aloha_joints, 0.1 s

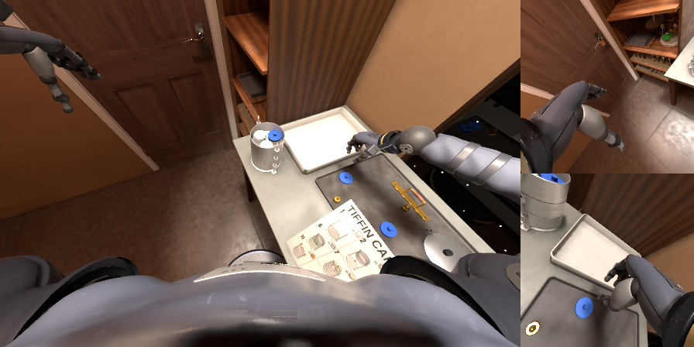R joints 54 76 -75 108 61 -39 25, 508 -353 950, 0 1 -100, 96 29 0, 15, tips 15 26 124, 15 68 125, 7 43 74, -10 41 66, -22 39 59. L joints 63 78 -30 112 78 -91 28, 480 401 1243, 0 0 -100, -100 0 0, 96, tips 15 12 123, 21 -106 124, 4 -106 125, -13 -107 122, -28 -104 102. Torso joints 788. Base. Camera 117 0 1483, 51 0 -86, 0 -100 0
[1.097, 1.354, -0.526, 1.962, 1.367, -1.586, 0.493, 1.00, 0.015, 0.012, 0.123, 0.021, -0.106, 0.124, 0.004, -0.106, 0.125, -0.013, -0.107, 0.122, -0.028, -0.104, 0.102, 0.949, 1.332, -1.312, 1.883, 1.060, -0.672, 0.433, 0.15, 0.015, 0.026, 0.124, 0.015, 0.068, 0.125, 0.007, 0.043, 0.074, -0.010, 0.041, 0.066, -0.022, 0.039, 0.059, 0.788, 0.000, 0.000, 0.000]

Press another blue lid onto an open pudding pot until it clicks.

[1.097, 1.353, -0.527, 1.961, 1.365, -1.586, 0.492, 1.00, 0.015, 0.012, 0.123, 0.021, -0.106, 0.124, 0.004, -0.106, 0.125, -0.013, -0.107, 0.122, -0.028, -0.104, 0.102, 0.852, 1.336, -1.347, 1.817, 1.006, -0.534, 0.433, 0.15, 0.015, 0.026, 0.124, 0.015, 0.067, 0.125, 0.007, 0.043, 0.074, -0.010, 0.041, 0.066, -0.021, 0.039, 0.059, 0.788, 0.000, 0.000, 0.000]
